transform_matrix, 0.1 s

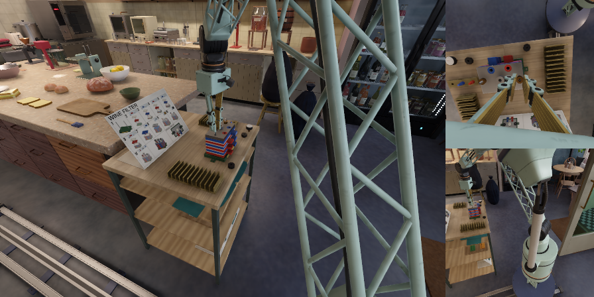R 792 7 1035, 0 0 -100, -58 81 0, 19. Base. Head -16 37. Camera 64 185 1465, 77 -23 -60, -28 -96 0
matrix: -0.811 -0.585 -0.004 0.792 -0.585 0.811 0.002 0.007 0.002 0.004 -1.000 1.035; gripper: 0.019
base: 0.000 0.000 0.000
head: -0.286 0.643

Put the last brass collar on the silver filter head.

matrix: -0.811 -0.585 -0.003 0.792 -0.585 0.811 0.003 0.007 0.001 0.004 -1.000 1.026; gripper: 0.016
head: -0.284 0.643
